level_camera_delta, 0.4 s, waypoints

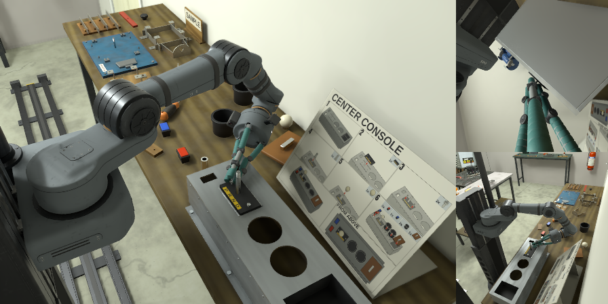R 6 706 726, -35 19 -92, 13 98 15, 11. Base. Camera 831, 0 65 76, 100 1 0

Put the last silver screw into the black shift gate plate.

R500497500501500500515 B500500500
